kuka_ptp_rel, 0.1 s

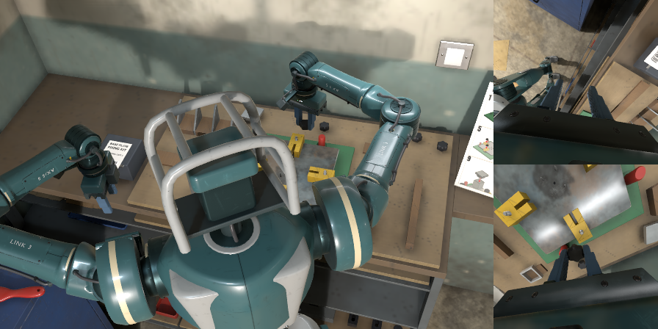R joints 89 45 -91 78 -91 88 -99, 547 -288 141, 0 0 -100, 74 67 0, 29. L joints 130 63 -123 123 -74 84 129, 366 265 221, 0 0 -100, 96 -27 0, 48. Torso joints 489. Base. Camera -535 24 1280, 65 -8 -76, -22 -97 -9

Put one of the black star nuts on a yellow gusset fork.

R: PTP_REL {A1 0.08, A2 -0.39, A3 0.22, A4 0.34, A5 0.01, A6 0.25, A7 -7.77}
R: GRIP(0.3)
